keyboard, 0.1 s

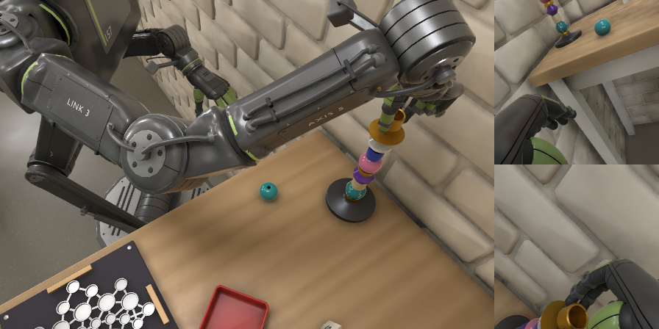R 226 390 352, -1 100 -1, 73 2 68, 23, tips 16 27 124, 24 65 125, 6 64 125, -10 42 57, -22 41 51. L -79 690 618, 13 95 -30, -82 27 50, 96, tips 15 12 123, 21 -106 124, 4 -106 125, -13 -107 122, -28 -104 102. Base. Camera 1553, 1 83 56, 100 -1 0

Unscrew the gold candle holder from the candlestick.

R> r1 q5 x15 thumb 0 -5 2 index 0 3 1 middle 0 2 1
